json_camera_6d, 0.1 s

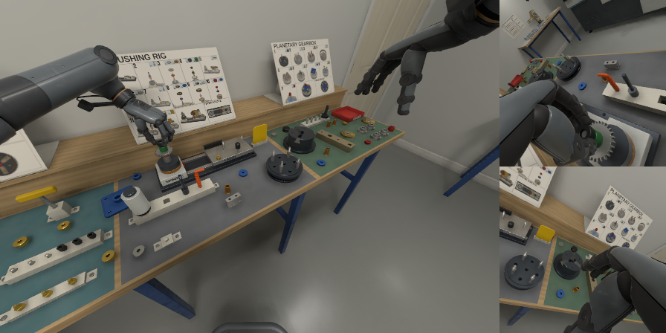R 291 -152 368, 0 74 67, -17 -66 73, 96, tips 17 -13 122, 29 106 123, 6 107 125, -18 107 121. L -307 -87 568, 0 74 68, -100 -1 1, 20, tips 17 -28 123, 25 -63 125, 6 -65 124, -13 -42 57. Base. Head 0 42. Camera 1342, 0 -74 -67
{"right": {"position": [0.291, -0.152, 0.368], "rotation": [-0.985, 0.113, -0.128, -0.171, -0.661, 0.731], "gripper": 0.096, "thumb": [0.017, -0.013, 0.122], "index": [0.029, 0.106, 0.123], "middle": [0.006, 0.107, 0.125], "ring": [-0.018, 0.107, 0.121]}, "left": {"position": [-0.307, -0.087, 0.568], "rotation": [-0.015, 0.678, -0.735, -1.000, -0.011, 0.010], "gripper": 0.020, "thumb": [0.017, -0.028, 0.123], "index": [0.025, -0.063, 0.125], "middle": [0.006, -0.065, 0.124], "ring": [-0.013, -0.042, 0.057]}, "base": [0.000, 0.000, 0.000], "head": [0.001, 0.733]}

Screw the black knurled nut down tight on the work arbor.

{"right": {"position": [0.292, -0.152, 0.368], "rotation": [-0.985, 0.113, -0.128, -0.171, -0.660, 0.732], "gripper": 0.096, "thumb": [0.017, -0.013, 0.122], "index": [0.029, 0.106, 0.124], "middle": [0.006, 0.107, 0.125], "ring": [-0.018, 0.107, 0.121]}, "left": {"position": [-0.306, -0.086, 0.568], "rotation": [-0.177, 0.661, -0.729, -0.984, -0.117, 0.133], "gripper": 0.005, "thumb": [0.018, -0.041, 0.119], "index": [0.024, -0.055, 0.122], "middle": [0.006, -0.058, 0.122], "ring": [-0.013, -0.042, 0.057]}, "base": [0.000, 0.000, 0.000], "head": [0.003, 0.733]}
